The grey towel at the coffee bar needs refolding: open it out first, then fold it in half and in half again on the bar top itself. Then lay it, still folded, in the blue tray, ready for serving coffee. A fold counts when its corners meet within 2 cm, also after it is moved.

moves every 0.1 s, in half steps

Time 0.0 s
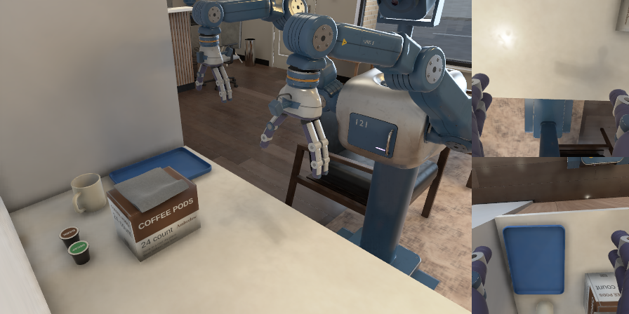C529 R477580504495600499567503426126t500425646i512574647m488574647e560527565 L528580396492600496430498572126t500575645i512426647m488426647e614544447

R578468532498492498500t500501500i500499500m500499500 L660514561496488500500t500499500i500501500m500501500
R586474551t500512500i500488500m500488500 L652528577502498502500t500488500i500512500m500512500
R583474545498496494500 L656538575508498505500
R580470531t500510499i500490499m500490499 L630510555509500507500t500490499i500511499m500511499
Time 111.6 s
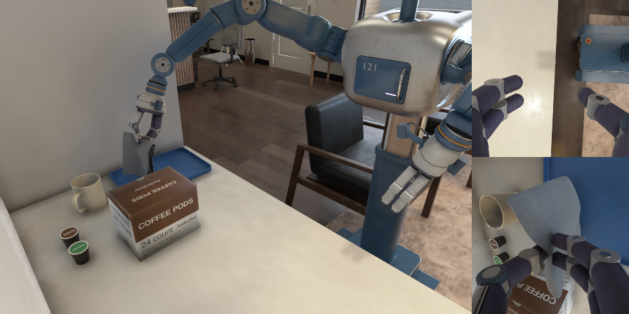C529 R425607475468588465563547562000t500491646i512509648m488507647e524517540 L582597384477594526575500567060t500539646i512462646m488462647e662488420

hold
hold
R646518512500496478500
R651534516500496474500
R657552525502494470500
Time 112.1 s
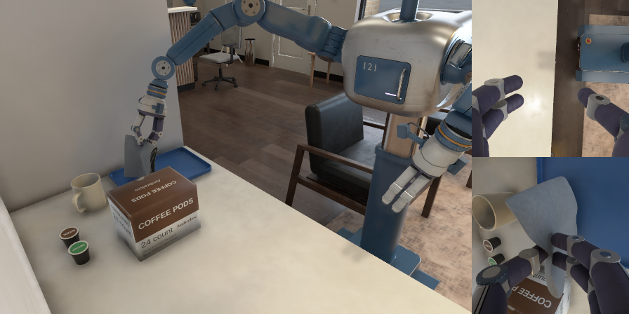C529 R426611476471589466564545562000t500491646i512509648m488507647e523518540 L582597384477594526575500567060t500539646i512462646m488462647e662488420

R662562531503494466500
R668564538505494462500 L569494594
R671560540505494460500
R675554542503492460500
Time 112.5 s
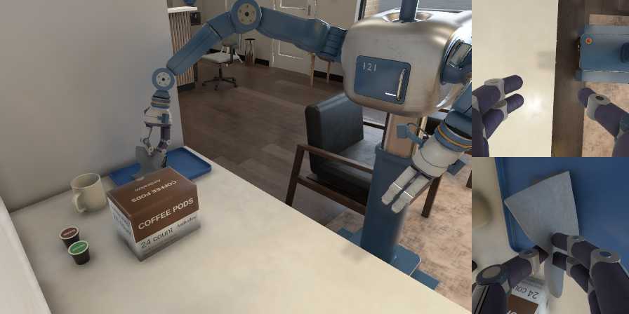C529 R432624483483594470567534566000t500491646i512509648m488507647e521523540 L582597384477594526575500567060t500539646i512462646m488462647e662488420

R679552543503494460500
R673540538503494464500
R670532534501496466500
R666524529501496468500
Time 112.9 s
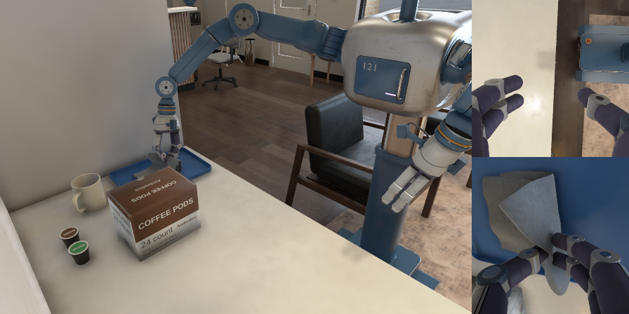C529 R439633491494596473568524569000t500491646i512509648m488507647e519527543 L582597384477594526575500567060t500539646i512462646m488462647e662488420

R664520529500496470500
R662518529500496472500
R658514529498494474500
R652512526498494474500
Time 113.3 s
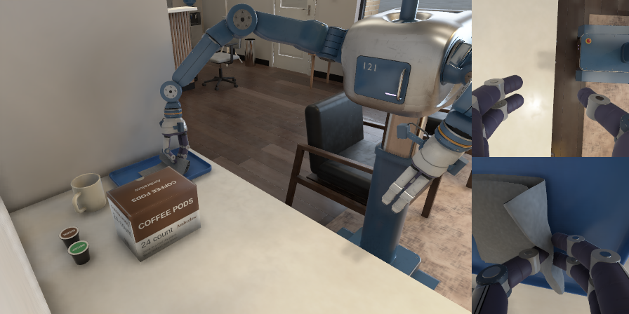C529 R445638498501597475568518571000t500491646i512509649m488507647e518528547 L582597384477594526575500567060t500539646i512462646m488462647e662488420

R647506520500496476500
R640500509500496478500
hold
hold
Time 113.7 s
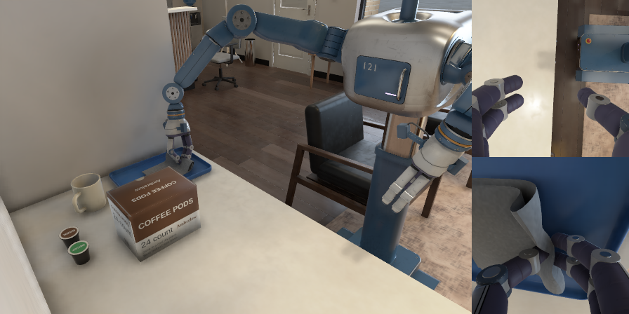C529 R448640500504597476568515572000t500491646i512509649m488507647e518529549 L582597384477594526575500567060t500539646i512462646m488462647e662488420

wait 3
Rt500515493i500485493m500488494
Rt500514493
Rt500505496i500494496m500497497
Rt500493499i500506498m500508499
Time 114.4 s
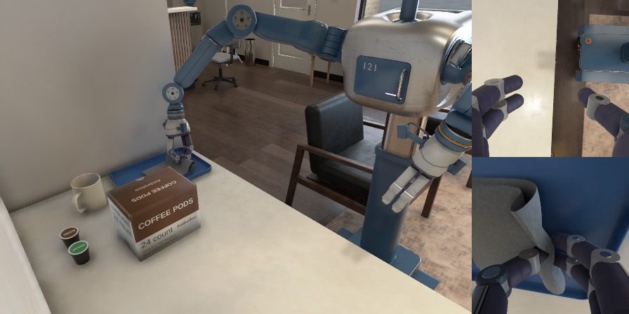C529 R448640500504597476568515572001t500491645i512509648m488508647e518529549 L582597384477594526575500567060t500539646i512462646m488462647e662488420

Rt500488500i500512498m500513499
Rt500487501i500513499m500514500
Rt500492501i500508500m500508501
Rt500497500
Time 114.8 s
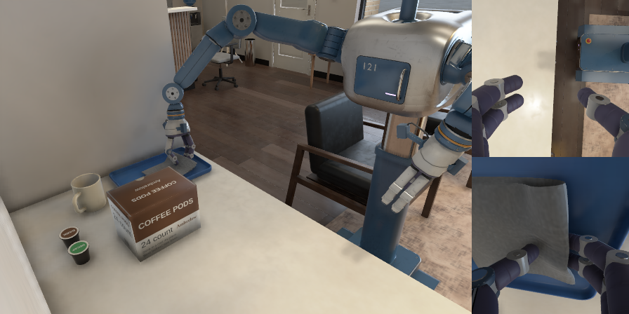C529 R448640500504597476568515572025t500478646i512521646m488521646e518529549 L582597384477594526575500567060t500539646i512462646m488462647e662488420

hold
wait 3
R627488498
R628486500
hold
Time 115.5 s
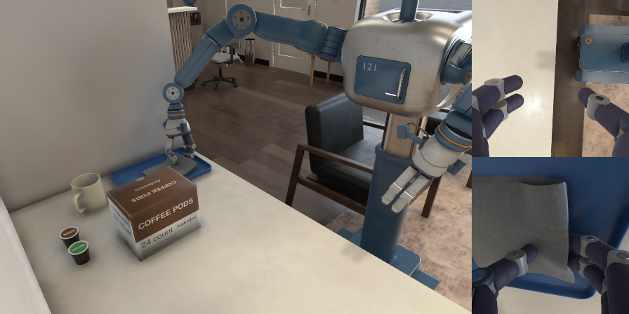C529 R448640500504597476568515571026t500478645i512521646m488521647e518528549 L582597384477594526575500567060t500539646i512462646m488462647e662488420

hold
R625488498
hold
R625488498t500498500i500502500m500502499
R630480508501492484500
R633470523503488486500t500497500i500504500m500504500
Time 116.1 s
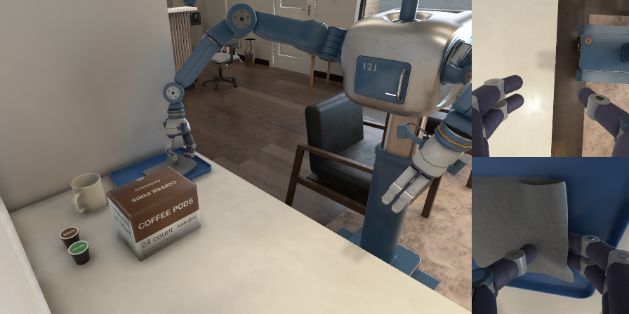C529 R448639501504597476568515572029t500476645i512522646m488522646e518528550 L582597384477594526575500567060t500539646i512462646m488462647e662488420

R634452533503484488500t500486500i500515500m500515500
R628434534505480488500t500485500i500515500m500515500
R615412521511472493500m500511500
R604396504514458497500t500497500i500503500m500502500
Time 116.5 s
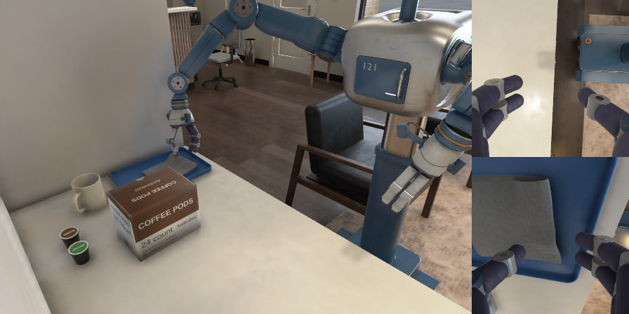C529 R451631504503597476566516573056t500463645i512536646m488536646e521521558 L582597384477594526575500567060t500539646i512462646m488462647e662488420

R599400490518446501500t500489500i500511500m500511500
R598414484520438506500t500479500i500521500m500521500
R598430482520438506500m500520500
R601438486518438503500
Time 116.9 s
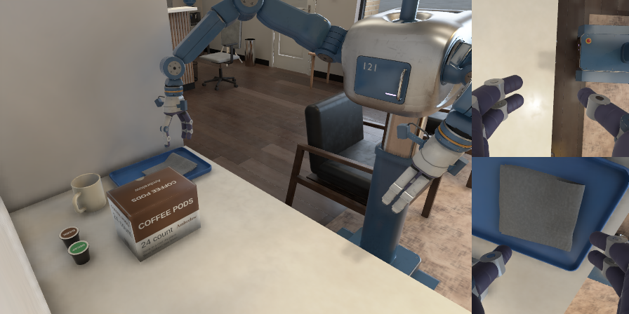C529 R446617498497599485543515589091t500445646i512553647m488553647e524514552 L582597384477594526575500567060t500539646i512462646m488462647e662488420

R605442486518438503500
R607446489518438501500
R609450491518440501500
R613454491518440499500
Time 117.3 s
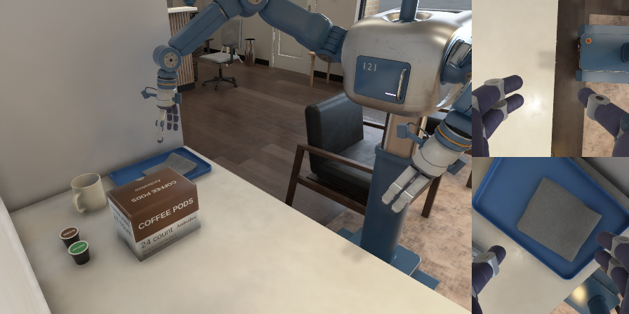C529 R440607490487599493510509599099t500441645i512557647m488558647e527510542 L582597384477594526575500567060t500539646i512462646m488462647e662488420

R615456493516442499500
R617460495516444497500
R622466502514450495500
R628478508511458491500
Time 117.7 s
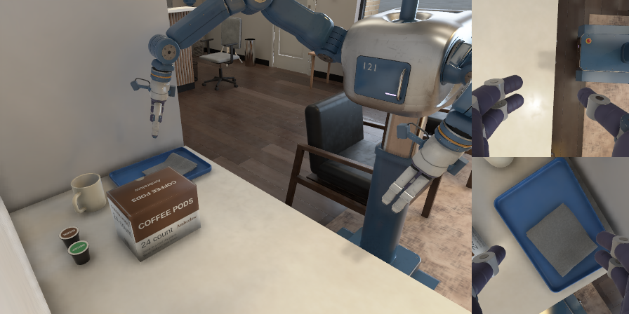C529 R435598483475597497478498598099t500441645i512557647m488558647e530508536 L582597384477594526575500567060t500539646i512462646m488462647e662488420

R635490519507470485500
R642502530506482480500
hold
hold
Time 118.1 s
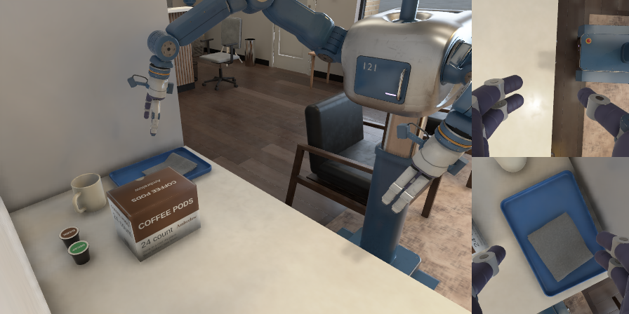C529 R433596481472596496470495595099t500441645i512557647m488558647e530508535 L582597384477594526575500567060t500539646i512462646m488462647e662488420

hold
hold
hold
hold
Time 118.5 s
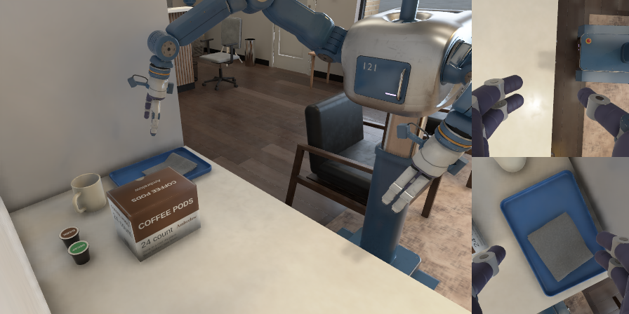C529 R433596481472596496471495595099t500441645i512557647m488558647e530508535 L582597384477594526575500567060t500539646i512462646m488462647e662488420

R646510534
hold
hold
hold
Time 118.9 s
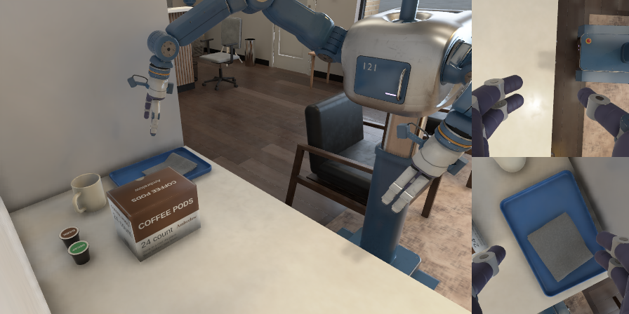C529 R433596481472596496471495595099t500441645i512557647m488558647e530508535 L582597384477594526575500567060t500539646i512462646m488462647e662488420

done
